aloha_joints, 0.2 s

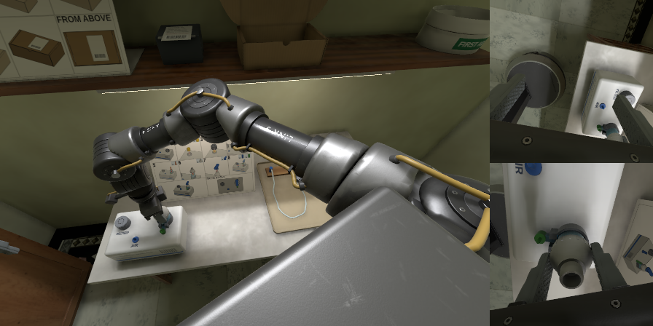R joints 88 -12 -110 70 -71 4 86, 501 58 158, 0 -1 -100, 100 -4 0, 48. L joints 122 53 -123 128 -74 11 -134, 417 354 322, 0 0 -100, 91 -43 0, 110. Torso joints 859. Base. Head -31 50. Camera 115 -40 751, 55 -33 -77, -51 -86 0
[2.137, 0.925, -2.141, 2.227, -1.284, 0.199, -2.346, 1.00, 1.528, -0.211, -1.923, 1.222, -1.241, 0.074, 1.495, 0.43, 0.859, 0.000, 0.000, 0.000, -0.540, 0.874]

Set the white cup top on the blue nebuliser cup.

[2.144, 0.925, -2.140, 2.224, -1.288, 0.209, -2.349, 1.00, 1.521, -0.212, -1.905, 1.207, -1.258, 0.069, 1.969, 0.36, 0.856, 0.000, 0.000, 0.000, -0.539, 0.874]
